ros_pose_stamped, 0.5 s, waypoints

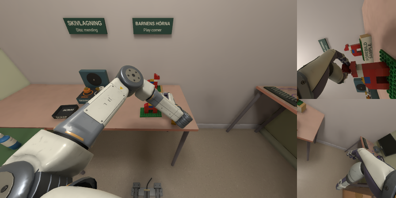R 399 -381 324, 0 0 -100, 100 0 0, 96, tips 15 -12 123, 21 106 124, 4 106 125, -13 107 122, -28 104 102. L 629 174 135, 18 95 -27, -94 9 -34, 20, tips 1 -32 121, 23 -61 124, 7 -71 127, -11 -43 55, -22 -42 51. Base. Head 23 39. Camera 127 33 555, 71 31 -63, 40 -92 0
right_pose: {position: {x: 0.3990, y: -0.3809, z: 0.3236}, orientation: {x: 0.707, y: 0.707, z: 0.001, w: 0.000}}
right_gripper: {position: 0.0960}
right_thumb: {thumb_x: 0.0149, thumb_y: -0.0120, thumb_z: 0.1231}
right_index: {index_x: 0.0211, index_y: 0.1056, index_z: 0.1242}
right_middle: {middle_x: 0.0039, middle_y: 0.1063, middle_z: 0.1253}
right_ring: {ring_x: -0.0125, ring_y: 0.1067, ring_z: 0.1216}
right_little: {little_x: -0.0281, little_y: 0.1044, little_z: 0.1022}
left_pose: {position: {x: 0.6286, y: 0.1739, z: 0.1350}, orientation: {x: -0.607, y: 0.515, z: 0.297, w: 0.528}}
left_gripper: {position: 0.0197}
left_thumb: {thumb_x: 0.0010, thumb_y: -0.0316, thumb_z: 0.1209}
left_index: {index_x: 0.0230, index_y: -0.0614, index_z: 0.1243}
left_middle: {middle_x: 0.0072, middle_y: -0.0711, middle_z: 0.1270}
left_ring: {ring_x: -0.0105, ring_y: -0.0426, ring_z: 0.0555}
left_little: {little_x: -0.0222, little_y: -0.0421, little_z: 0.0505}
base: {forward: 0.0000, left: 0.0000, turn_left: 0.000}
head: {pan: 0.407, tilt: 0.682}

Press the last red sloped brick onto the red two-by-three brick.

right_pose: {position: {x: 0.4005, y: -0.3802, z: 0.3235}, orientation: {x: 0.707, y: 0.707, z: 0.000, w: 0.000}}
left_pose: {position: {x: 0.6293, y: 0.1757, z: 0.1438}, orientation: {x: -0.608, y: 0.516, z: 0.298, w: 0.525}}
left_gripper: {position: 0.0000}
left_thumb: {thumb_x: 0.0153, thumb_y: -0.0599, thumb_z: 0.1117}
left_index: {index_x: 0.0210, index_y: -0.0479, index_z: 0.1194}
left_middle: {middle_x: 0.0047, middle_y: -0.0428, middle_z: 0.1155}
left_ring: {ring_x: -0.0105, ring_y: -0.0436, ring_z: 0.0555}
left_little: {little_x: -0.0218, little_y: -0.0421, little_z: 0.0504}
base: {forward: -0.0001, left: -0.0001, turn_left: 0.000}
